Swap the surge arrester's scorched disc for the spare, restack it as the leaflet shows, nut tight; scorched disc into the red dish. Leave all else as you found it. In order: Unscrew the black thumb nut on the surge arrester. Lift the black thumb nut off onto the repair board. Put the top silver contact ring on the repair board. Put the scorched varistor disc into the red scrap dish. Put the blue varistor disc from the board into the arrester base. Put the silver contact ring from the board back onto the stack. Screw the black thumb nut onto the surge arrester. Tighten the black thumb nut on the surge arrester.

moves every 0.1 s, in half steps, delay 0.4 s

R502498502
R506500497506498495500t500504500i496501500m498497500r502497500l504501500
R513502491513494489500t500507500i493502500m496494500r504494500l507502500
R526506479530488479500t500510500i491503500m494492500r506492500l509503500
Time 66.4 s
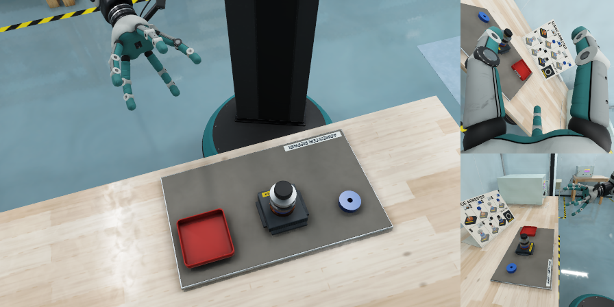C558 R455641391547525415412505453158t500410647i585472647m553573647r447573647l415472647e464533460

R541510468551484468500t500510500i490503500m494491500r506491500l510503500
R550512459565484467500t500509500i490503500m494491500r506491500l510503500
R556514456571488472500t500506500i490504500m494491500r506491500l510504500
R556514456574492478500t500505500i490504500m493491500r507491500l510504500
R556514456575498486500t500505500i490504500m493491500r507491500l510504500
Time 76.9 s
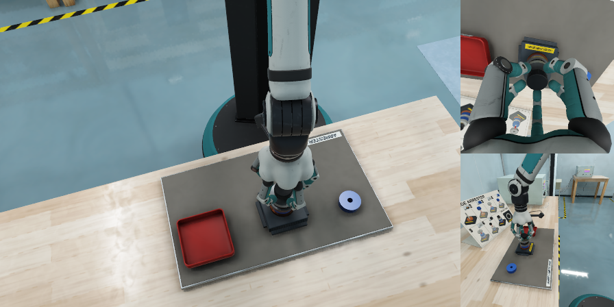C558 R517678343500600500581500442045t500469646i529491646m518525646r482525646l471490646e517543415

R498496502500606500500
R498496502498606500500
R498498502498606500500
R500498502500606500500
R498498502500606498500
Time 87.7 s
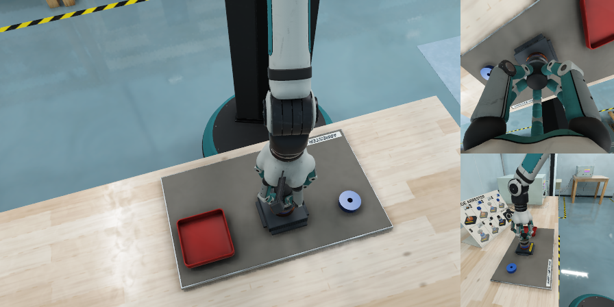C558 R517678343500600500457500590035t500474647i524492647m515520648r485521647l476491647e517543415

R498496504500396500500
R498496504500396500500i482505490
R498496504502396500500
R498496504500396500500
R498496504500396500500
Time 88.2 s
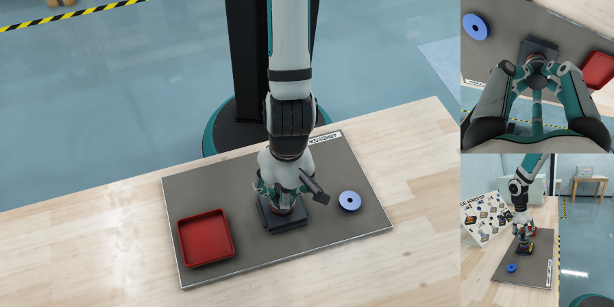C558 R517678343500600500404500526032t500475646i523493646m514519647r486519646l477492646e517543415

R498496504500394500500
R498496504502394500500
R496496504500396500500
R496496504500396500500
R498496504500396500500
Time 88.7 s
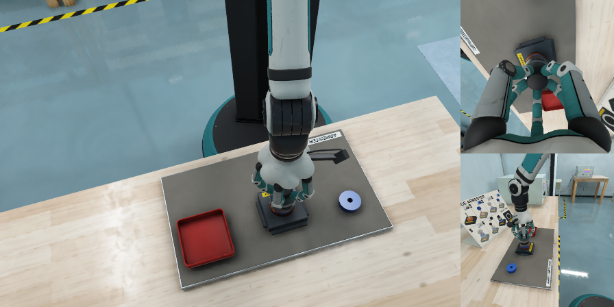C558 R517678342500600499424499435032t500476646i523493646m514519647r486519646l477492646e517543415

R498496504500396500500
R496496504500396500500
R496496504500396502500
R498496504500396502500
R498496502500396500500
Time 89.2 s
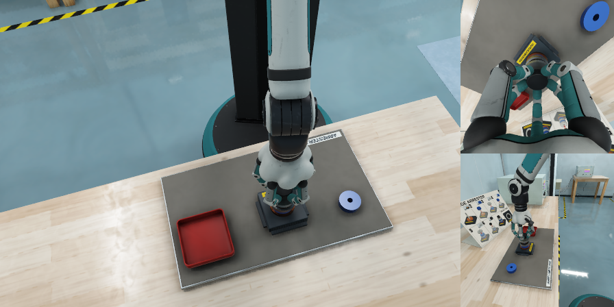C558 R517678343500600500511500401032t500476646i523493646m514519647r486520646l477493646e517543415

R496496502500396500500
R496496502500394500500
R498496502500394500500
R498496502500396500500m487483489
R498496504500396502500
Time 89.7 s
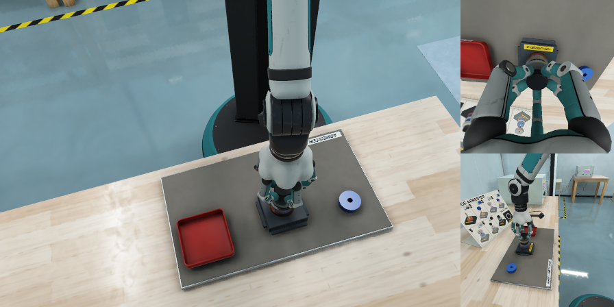C558 R517678343500600500588500453032t500476646i523493646m514519647r486519646l477493646e517543415

R498496504500396502500
R498496502500400500500
R498496502500408500500
R498496504500428500500
R498496504500448500500
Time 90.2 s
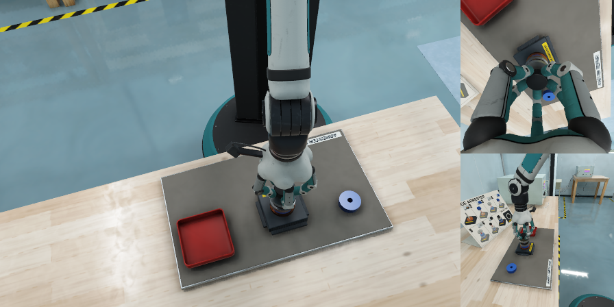C558 R517678343500600500589500546032t500476646i523493646m514519647r485519646l477492646e517543415

R498496502500470500500i482503490m487484489r513485490
hold
hold
Rt500512494i483504492m488485490r511486491l517506492
R498496504500502500500t500506498i492502497m494493496r505494497l508503497
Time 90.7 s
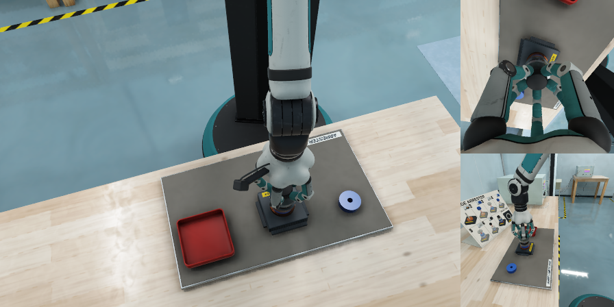C558 R517678343500600500534500594032t500476646i523493646m514519647r485519646l477492646e517543415

R498496504500504500500t500499500i500501500m500500501r500500501l501500500
R498496502500508500500i501500500m500501500r500501500l500500499
R498498502500518500500r500501499l500500499
R498498502500530500500t500500499i500500499m500501499r499501499l500500499
R498498502498550498500t500499499i501500499m501502499r499501499l499499499
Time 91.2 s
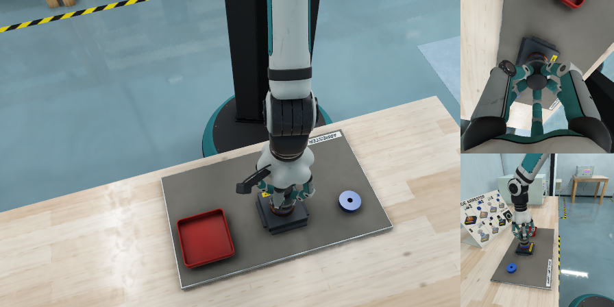C558 R517678343500600500530500595033t500475647i523492646m514519647r485520646l476492647e517543415

R498498502498572498500t500496500i504499500m502504500r497503500l496498500
R498498502500590500500t500496500i504499500m502503500
R498498502500600500500i503499500m502503500r499502500l498499500
R498498502500604500500t500499500r499501500
R498498502500606500500i501500500
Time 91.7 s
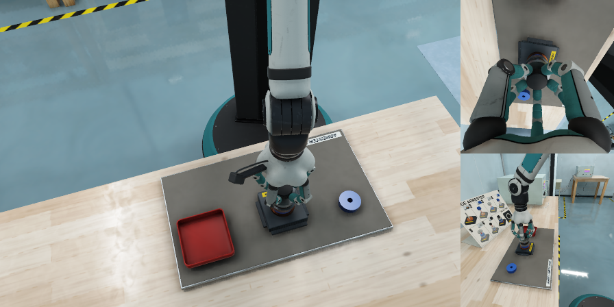C558 R517678343500600500558500582037t500473646i525491646m516521647r484522646l474492646e517543415

R498498502500606500500
R498498502500606500500
R498498502500606498500
R498498502500606498500
R498498502500606500500
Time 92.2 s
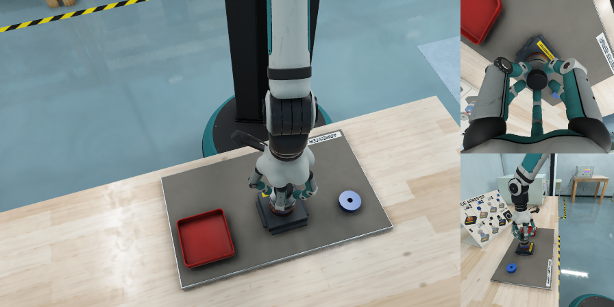C558 R517678343500600500600500501045t500469646i528491646m518525647r482524646l472490646e517543415

R498498502500606500500
R500498502500606500500
R498496502500606500500
R498498502500606500500
R498498502498606500500
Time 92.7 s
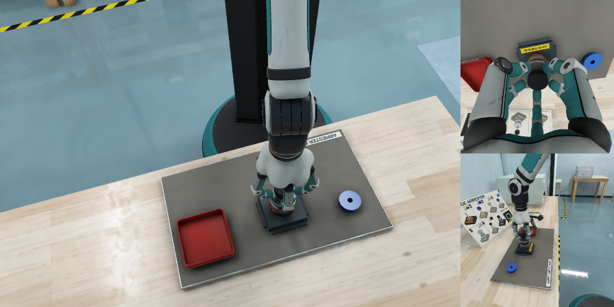C558 R517678343500600500556500417045t500469646i529491646m518525647r482524646l472490646e517543415

R498498502498606500500
R498498502500606498500
R498498502500606498500
R498498502500606500500
R498498502500606500500
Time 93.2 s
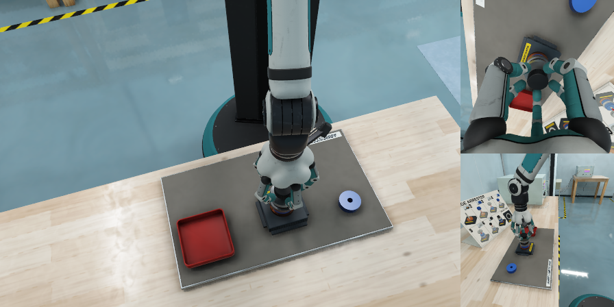C558 R517678343499600500462500408045t500469646i529491646m518525647r482524646l472490646e517543415

R498498502500606500500
R498498502498606500500
R498498502498606500500
R498498502500606500500
R498498502500606500500
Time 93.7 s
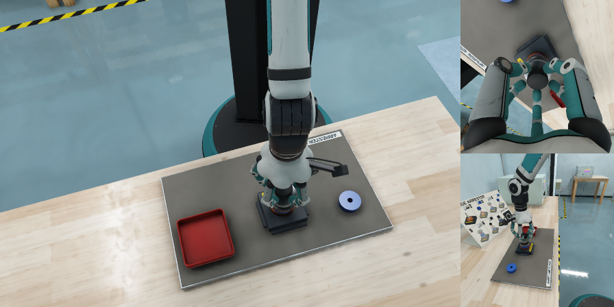C558 R517678343500600500402500481045t500469646i529491646m518525647r482524646l472490646e517543415

R500498502500600500500
R500496502498590500500
R498498502498570500500
R498498502500550498500
R498498502500528498500
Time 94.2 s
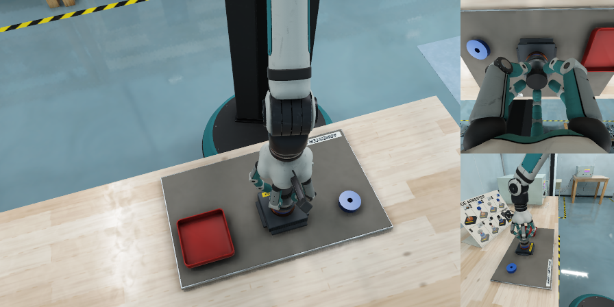C558 R517678343500600500430500571045t500469646i529491646m518525647r482524646l472490646e517543415

R498498502500510500500
hold
hold
R498498502500498500500t500501500m500499500
R498498502500494500500t500504500i497501501m497496500r502497501l503501501
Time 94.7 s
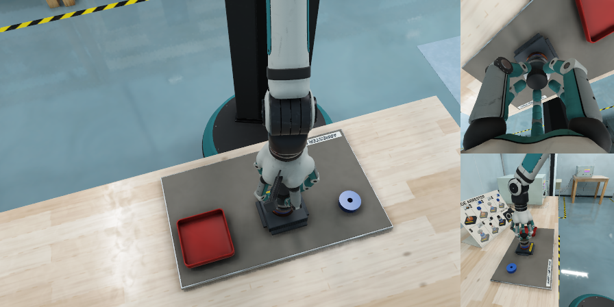C558 R517678343500600500472500596045t500469646i529491646m518525647r482524646l472490646e517543415

R498498502500490500500t500505500
R498498502500482500500t500505500i496501500m497496500r503497500l504502500
R498498502500464500500t500505500i494502500m497496500r504495500l505502500
R498498502500444500500t500499500i494502500m497496500l505502500
R498498502500420500500m500499500r503496500l500501500
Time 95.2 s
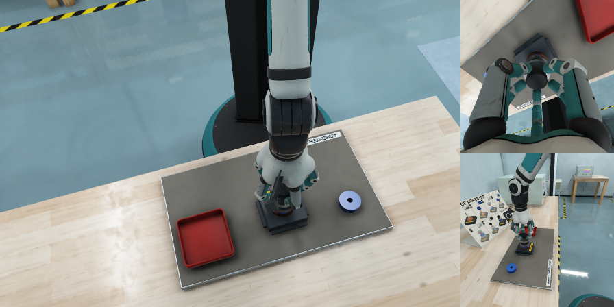C558 R517678343500600500469500595041t500472646i528491647m517523647r483523647l473491646e517543415

R498498504500404500500t500506497i493502496m496494496r504494496l507503496
R498498502500398500500t500513495i486504492m491488492r509488492l514505492
R500498502500396500500t500517493i480506488m488483489r512484488l520507489
R498498502500396500500t500515493
R498496504500396500500l518507490
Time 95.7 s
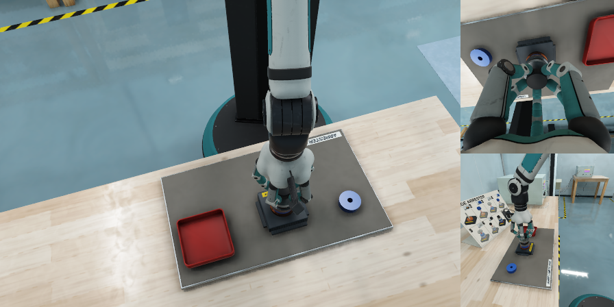C558 R517677343500600500427500568035t500473647i524492648m514520647r485520648l475491647e517543415

R498496504500394500500
R498496504500394500500
R498496504502396500500
R498496504502396500500
R498496504500396500500
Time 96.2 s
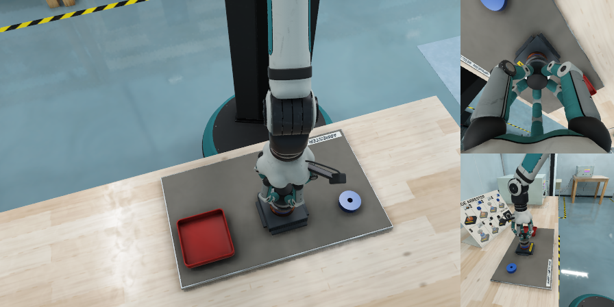C558 R517678343499600500402499478032t500476646i523494646m514519646r486519646l477492646e517543415

R498496504500396500500
R498496504500396500500
R498496504500396500500
R498496504500396500500
R498496504500396500500
